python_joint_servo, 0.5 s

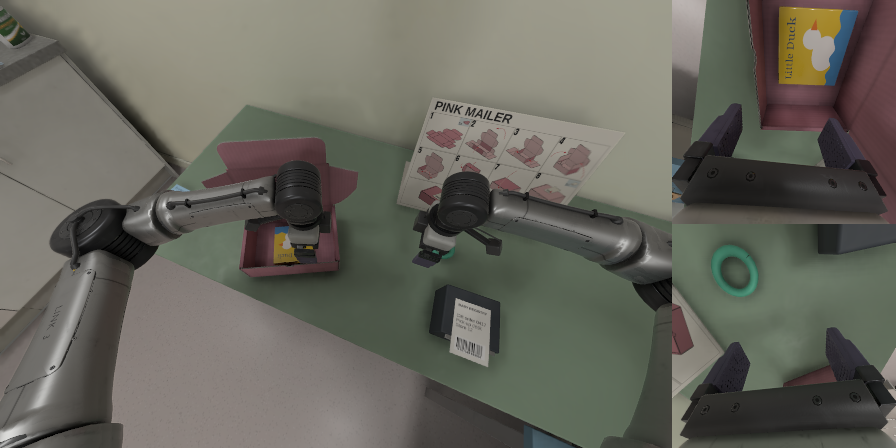R joints 82 52 -87 121 84 -89 0, 436 -212 119, 0 1 -100, -94 34 0, 94. L joints 77 27 -78 114 82 -100 -8, 437 59 143, 0 -1 -100, 100 -6 0, 94. Torso joints 256. Base. Head 0 62. Camera 224 0 606, 47 0 -88, 0 -100 0
right.servo_j([1.425, 0.900, -1.521, 2.119, 1.462, -1.555, -0.005])
right.gripper.move(0.094)
left.servo_j([1.347, 0.471, -1.361, 1.997, 1.429, -1.743, -0.135])
left.gripper.move(0.094)
torso.move(0.256)
base.move(0.000, 0.000, 0.000)
head.move(0.002, 1.081)

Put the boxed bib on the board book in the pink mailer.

right.servo_j([1.360, 1.042, -1.566, 1.954, 1.411, -1.439, -0.275])
left.servo_j([1.264, 0.815, -1.309, 2.223, 1.425, -1.722, 0.168])
head.move(0.005, 1.080)
